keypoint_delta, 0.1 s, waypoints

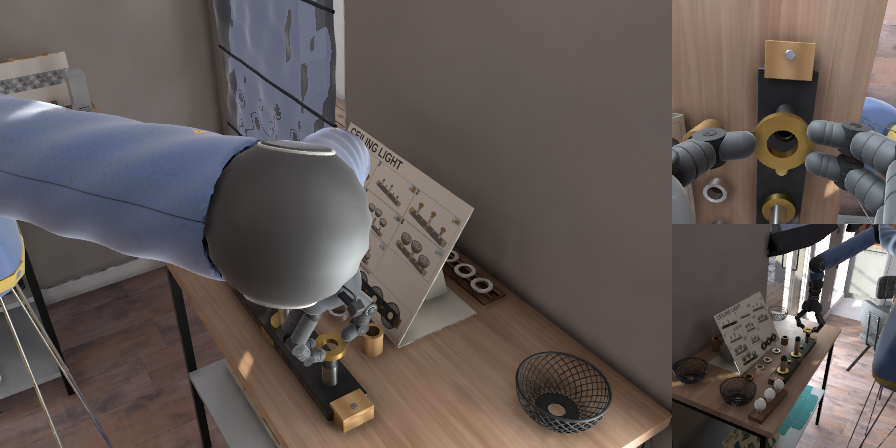R -23 772 791, 0 100 3, -86 1 -52, 42, tips 0 -35 159, 15 29 160, -15 30 160. Base. Camera 877, -1 55 83, 100 2 0

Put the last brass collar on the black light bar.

R500502500488500492512500508t500508497i500495498m500494498
